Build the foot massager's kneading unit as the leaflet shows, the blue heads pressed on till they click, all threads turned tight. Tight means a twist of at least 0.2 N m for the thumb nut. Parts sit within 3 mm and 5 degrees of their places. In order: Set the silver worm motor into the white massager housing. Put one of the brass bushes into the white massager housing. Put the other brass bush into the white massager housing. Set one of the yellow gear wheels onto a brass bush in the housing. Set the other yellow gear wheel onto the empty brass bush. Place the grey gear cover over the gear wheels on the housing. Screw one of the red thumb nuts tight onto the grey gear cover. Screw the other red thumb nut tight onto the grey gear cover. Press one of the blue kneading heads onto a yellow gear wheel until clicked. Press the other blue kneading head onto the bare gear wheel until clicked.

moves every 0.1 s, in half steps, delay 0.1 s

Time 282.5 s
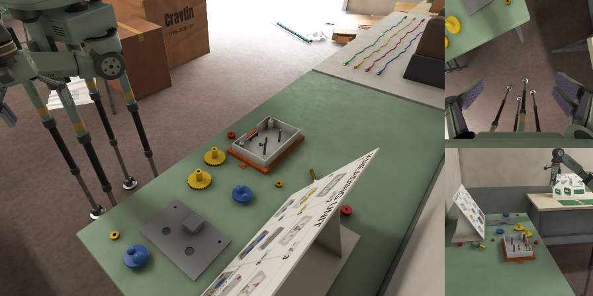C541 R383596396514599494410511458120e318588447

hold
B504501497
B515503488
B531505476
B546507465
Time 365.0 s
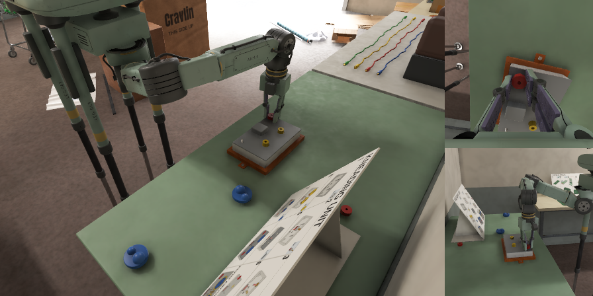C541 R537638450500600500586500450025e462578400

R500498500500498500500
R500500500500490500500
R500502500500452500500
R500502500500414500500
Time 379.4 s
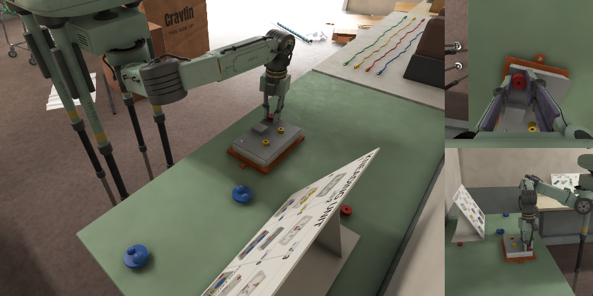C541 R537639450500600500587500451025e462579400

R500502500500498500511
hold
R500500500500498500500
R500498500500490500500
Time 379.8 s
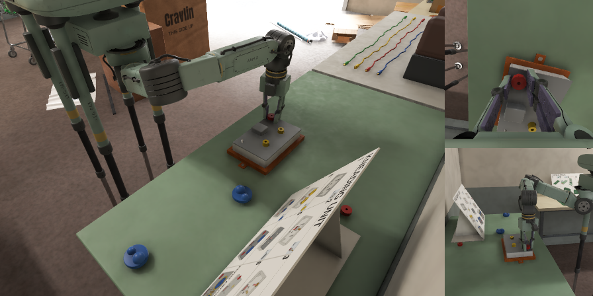C541 R537639450500600500587500451033e462579400

R500498500500454500500e502506498
R500500500500414500500
R500500500500390500500e507526495
R500502500500386500500
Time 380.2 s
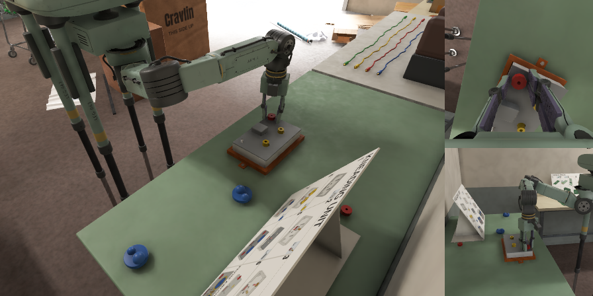C541 R537639450500600500595500470036e462581399

R500500500500388500500e507526495
R500500500500388500500
R500500500500386500500e508524497
R502500500500388500500
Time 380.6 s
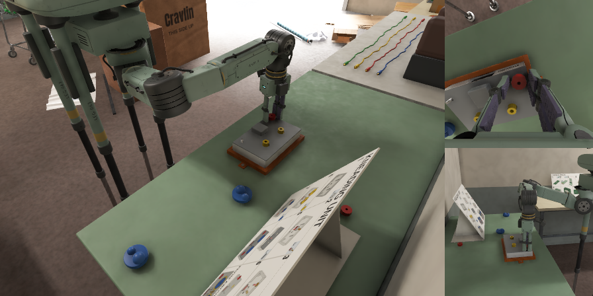C541 R537639450500600500582500557036e464587398

R500500500500386500500e506520499
R500500500500388500500
R500500500498386500500
R500500500500390500500e506518499
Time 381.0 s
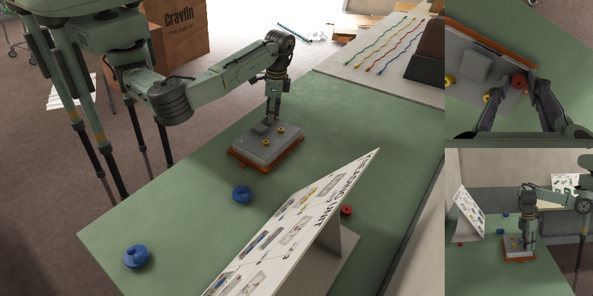C541 R537639450500600500516500599036e465592397

R500500500500390500500
R500500500500386500500e500508498
R500500502500386500500e496486501
R500500500500386500500e496486501
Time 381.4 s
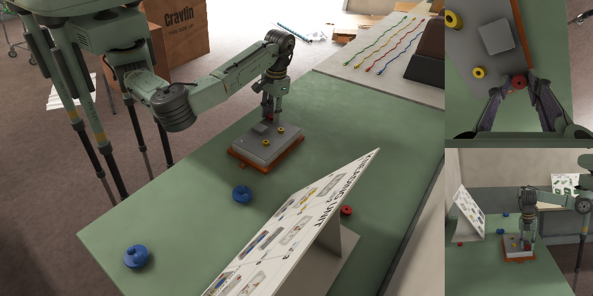C541 R537639450500600500450500587036e466595397

R500498500500388500500
R500500500500388500500e504516499
R500500500500386500500e498490500
R500500500500386500500e494484499
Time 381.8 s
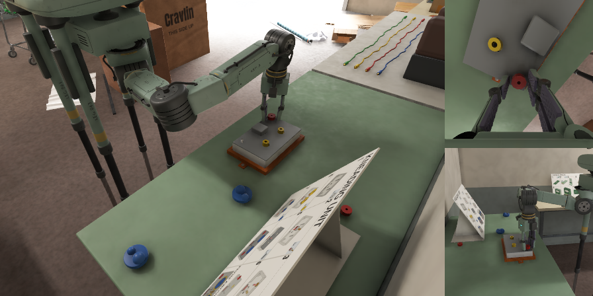C541 R537639450500600500401500515036e466595397

R500500500500388500500
R500500500500388500500e504516499
R500500500500388500500e500508498
R500500500500386500500e494484499
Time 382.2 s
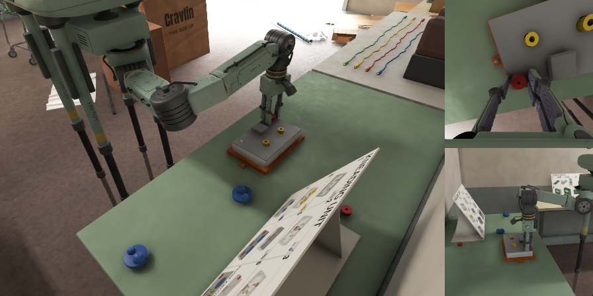C541 R537639450500600500421500439036e466595397

R500500500500386500500e498488500
R500498500500394500500
R500500500500432500500
R500502500500474500500
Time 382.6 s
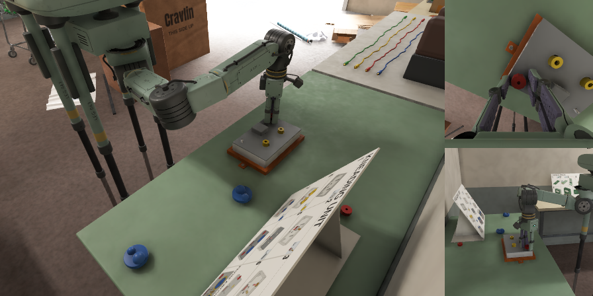C541 R537639450500600500488500401036e466594397

R500500500
hold
hold
hold
R500500500500502500481
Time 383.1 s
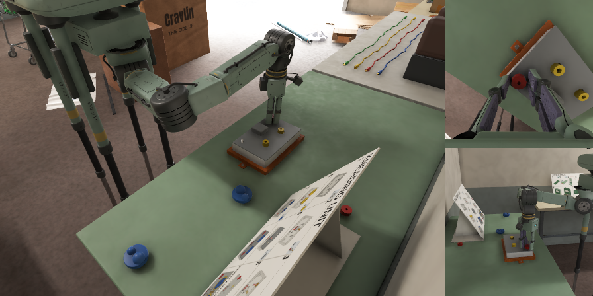C541 R537639450500600500500500400036e466595397

hold
R500500500500502500500
R500500500500502500500
R500500500500502500500
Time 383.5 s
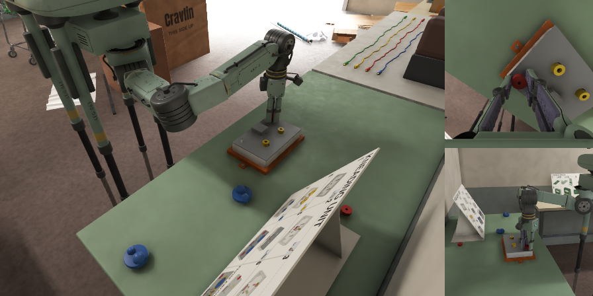C541 R537639450500600500499500400026e466595397

R500500500500510500500e498492500
R500500500500546500500e496486499
R500500500500586500500
R500500500500608500500e494480501
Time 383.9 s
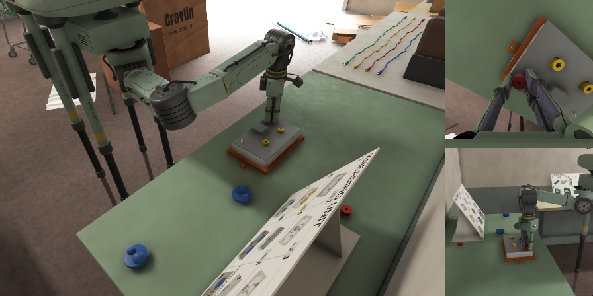C541 R537639450500600500486500401025e466594397

R500500500500610500500
R500500500500612500500e492474501
R498500500500614500500
R498500500500612500500e492474501
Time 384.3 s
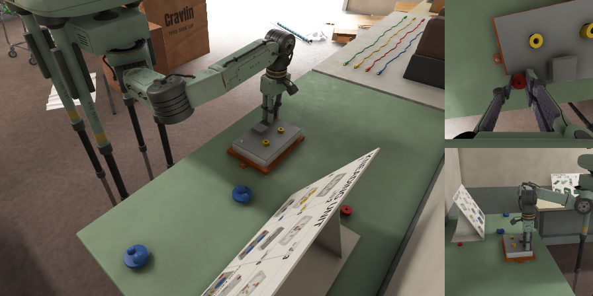C541 R537639450500600500414500448025e465590398

R500500500500612500500
R500500500500614500500e493470505
R500500500500614500500
R500500500500614500500e493468507
